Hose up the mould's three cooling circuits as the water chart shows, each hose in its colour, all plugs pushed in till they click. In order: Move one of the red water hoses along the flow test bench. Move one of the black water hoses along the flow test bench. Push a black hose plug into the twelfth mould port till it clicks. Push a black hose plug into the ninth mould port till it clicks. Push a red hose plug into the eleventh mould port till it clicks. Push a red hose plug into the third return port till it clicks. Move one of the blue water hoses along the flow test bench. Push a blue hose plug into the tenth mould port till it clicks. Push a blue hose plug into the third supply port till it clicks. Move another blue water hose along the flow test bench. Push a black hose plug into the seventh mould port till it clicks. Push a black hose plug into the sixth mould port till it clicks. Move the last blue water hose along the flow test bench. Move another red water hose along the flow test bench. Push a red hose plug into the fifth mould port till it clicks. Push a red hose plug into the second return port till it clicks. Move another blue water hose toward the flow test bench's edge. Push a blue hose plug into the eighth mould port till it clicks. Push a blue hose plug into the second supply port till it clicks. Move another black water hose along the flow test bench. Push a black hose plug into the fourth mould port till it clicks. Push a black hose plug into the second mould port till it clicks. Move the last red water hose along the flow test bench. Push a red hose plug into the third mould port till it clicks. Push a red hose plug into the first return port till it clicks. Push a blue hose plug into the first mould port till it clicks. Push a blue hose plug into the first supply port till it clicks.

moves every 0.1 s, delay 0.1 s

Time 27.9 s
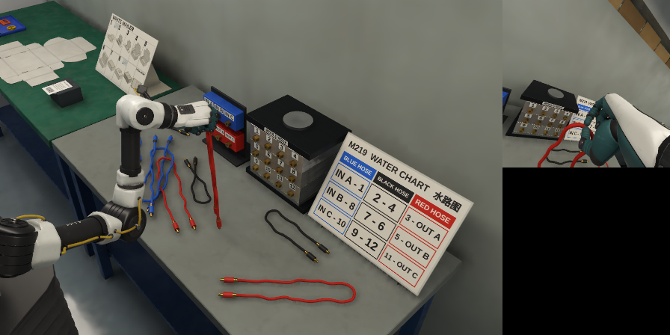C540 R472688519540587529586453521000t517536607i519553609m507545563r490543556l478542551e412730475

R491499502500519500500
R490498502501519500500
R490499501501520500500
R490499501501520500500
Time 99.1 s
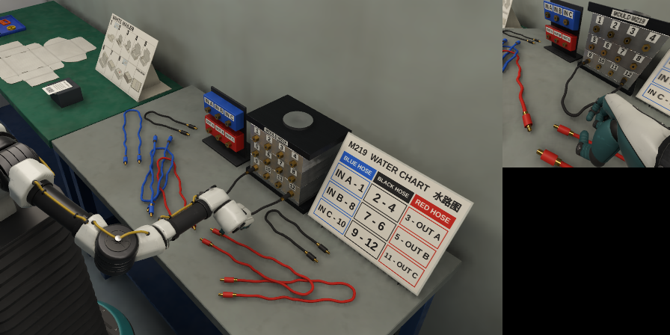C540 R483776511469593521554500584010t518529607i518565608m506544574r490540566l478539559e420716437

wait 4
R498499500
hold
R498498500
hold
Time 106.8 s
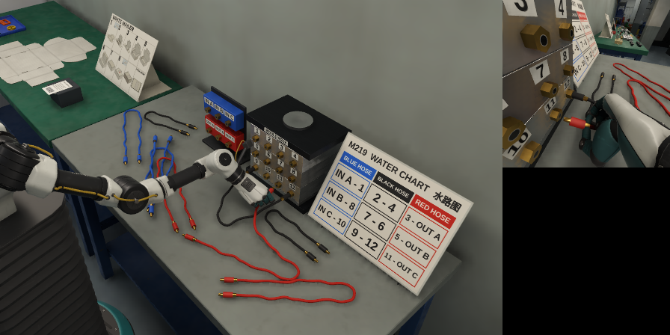C540 R516782549539586534566500424000t516536605i519555607m506545563r490543556l478542551e410740512

hold
hold
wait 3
R500497502
R500497503
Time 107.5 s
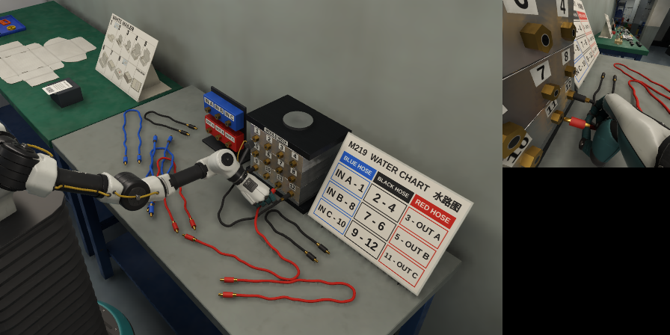C540 R517782549539586533565500424000t516536605i519555607m506545563r490543556l478542551e411739513

R500496503
R501497503
R502496504501500500500
R503496505
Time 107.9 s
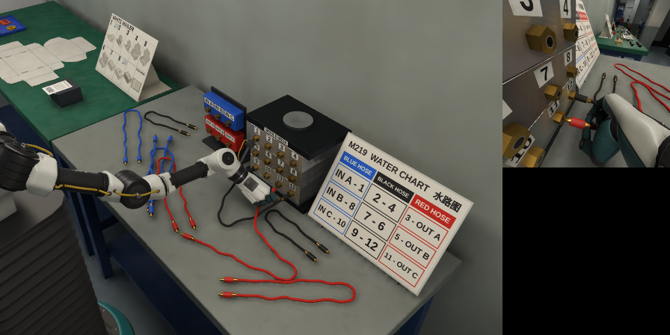C540 R517781550539586533565500424000t515537605i519556607m506545563r490543556l478542551e412737514

R501493506
R500490507
R499488508
R497489506
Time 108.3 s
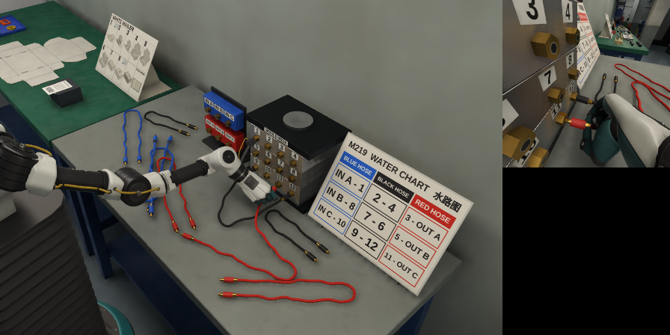C540 R518780551539586533565500424000t515537605i519556608m506545563r490543556l478542551e412736515

hold
hold
hold
R497492506
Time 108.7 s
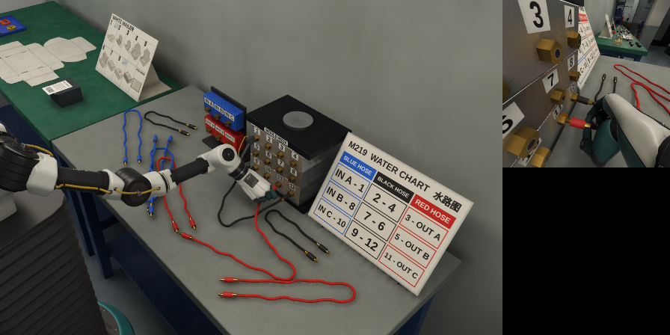C540 R517779551539586533565500424000t515537605i518556608m506545563r490543556l478542551e412736515

R496491508
R498491510
R501493511
R504493514
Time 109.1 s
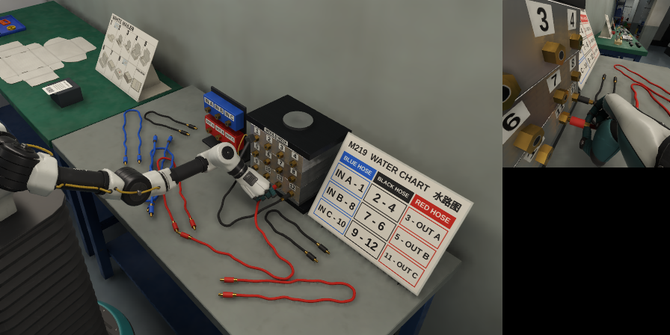C540 R517778552539586533564500424000t516538605i518557609m506545563r490543556l478542551e412735516

R505492516
R505492516
R505493516
R505493516
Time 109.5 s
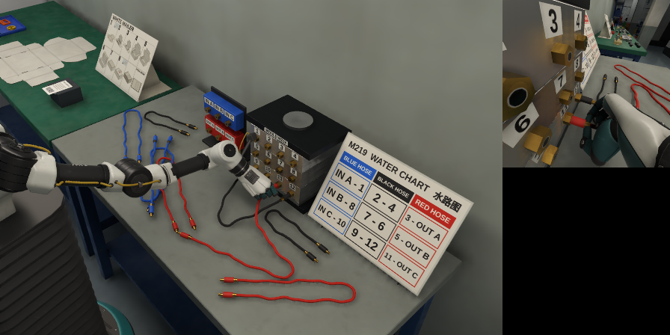C540 R518778554539587532564500423000t515538604i518558609m506545563r490543556l478542551e413729520

hold
R504493511
R501501503500500500500 B500500500
hold
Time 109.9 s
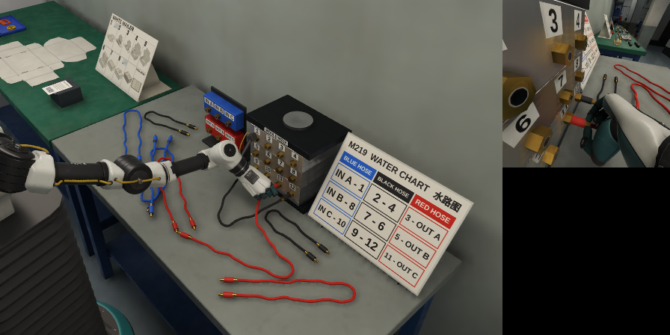C540 R518778554539586533564500423000t515539604i518558609m506545563r490543556l478542551e413730520

hold
hold
hold
hold
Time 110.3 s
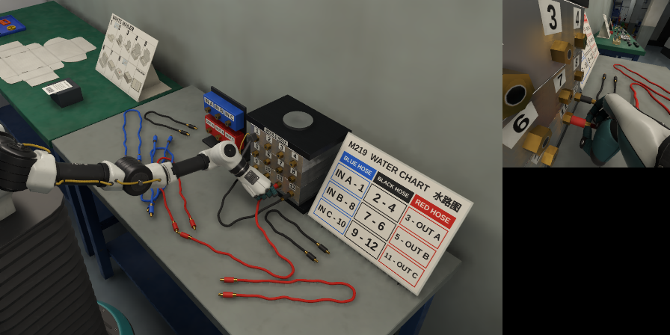C540 R518778554539586532563500422000t516539603i518558608m506545563r490543556l478542551e413730520

R500498504500499500500
R499498503
hold
Rt504514493i504482488m500500501r500500501
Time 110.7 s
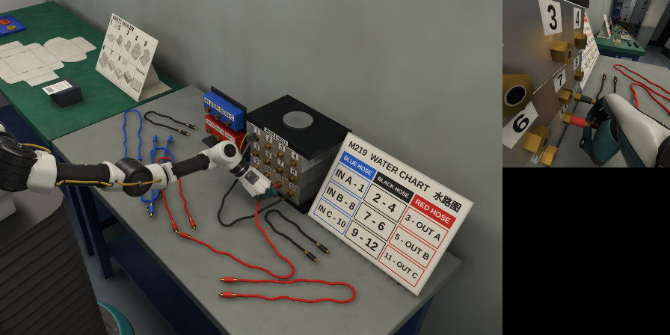C540 R518778554539587531563500422000t516538604i518557608m506545563r490543556l478542551e413731519

Rt503506498i502491494m500499505r500498504l500500502
Rt502496503i500502498m500501507r500497508l501498507
Rt501492502i499507499m500499509r500499506l501498505
Rt502491503i499507500m500499507r500499504l500499503
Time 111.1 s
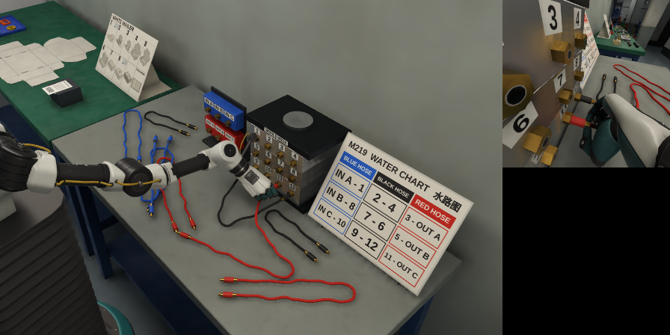C540 R518778554539587531563500422001t515537604i518561607m506544570r490540562l479540556e413731519

Rt503490503i499506500r500500504l500500502
Rt501496501i500502500m500500503r500500504
Rt500499500i500499500r500500505l500500502
R498499499t499501500r499500505
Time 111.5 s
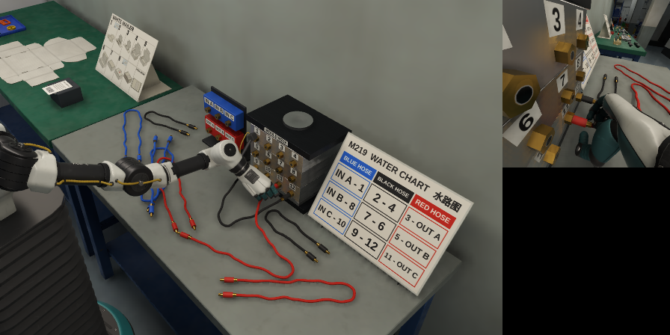C540 R518778554539587532563500423012t518528607i517566608m507543574r490540566l479540558e413731519

hold
R498496498t500501500m499501501
R496488496l501499501
R495480495500498500500r500501501
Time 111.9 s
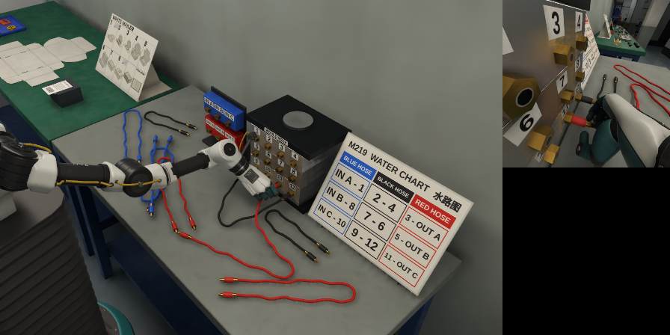C540 R517776554539587532563500423010t517529607i517565608m506544575r490540569l479539559e412733518

R496474497500494500500m500500499r500500499
R495476498500489500500
R492486495500485500500r500500498
R488494491500483500500
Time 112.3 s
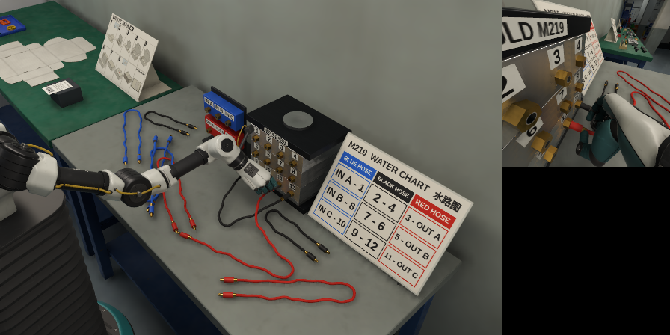C540 R515768553534587537574500432010t518529607i518565608m506544574r490540568l479539560e411739511

R485498487500483500500r500500498
R483497485500482500500
R481498485499482500500
R482498486499482500500
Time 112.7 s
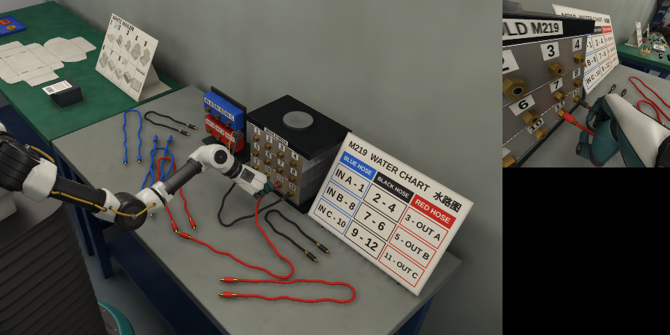C540 R509768547523587544588500453010t518529607i518565608m506544574r490540567l479539560e409748495

R482498486500481500500
R484498487500481501500
R485498488500481501500
R485498488500482500500
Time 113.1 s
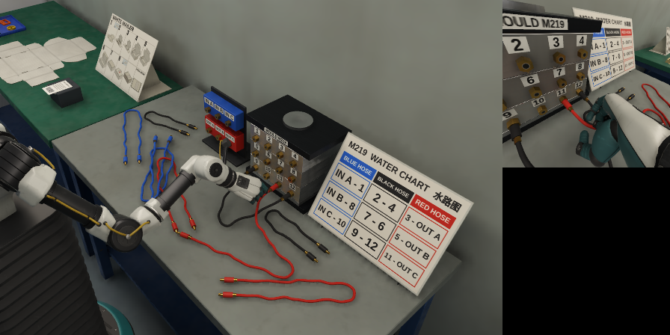C540 R502768542510587548598500478010t518529607i518565608m506544574r490540567l479539560e410750478

R484498487500482500500
R484498487500482500500
R484497487500481500500
R484498487500481501500
